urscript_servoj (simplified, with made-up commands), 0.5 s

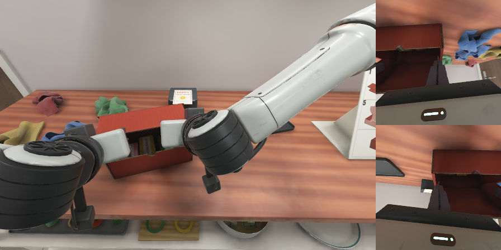R joints 121 28 -113 137 -129 85 123, 475 -100 112, 82 -2 -57, 9 99 9, 2. L joints 123 26 -114 136 -129 84 123, 476 93 113, 82 1 -57, -7 100 -7, 3. Torso joints 255. Base. Camera 150 -24 394, 74 -21 -64, -28 -96 0
right: servoj([2.1152, 0.4866, -1.9757, 2.3902, -2.2506, 1.4822, 2.1411])
right: rq_move(250)
left: servoj([2.1408, 0.4538, -1.9938, 2.3815, -2.2443, 1.4641, 2.1453])
left: rq_move(250)
set_torso([0.255])
set_base([0.000, 0.000, 0.0000])

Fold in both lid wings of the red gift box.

right: servoj([2.1087, 0.5091, -1.9718, 2.3729, -2.2141, 1.4423, 2.1093])
right: rq_move(255)
left: servoj([2.1318, 0.4851, -1.9865, 2.3621, -2.2013, 1.4145, 2.1061])
left: rq_move(227)
set_base([0.000, 0.000, 0.0001])
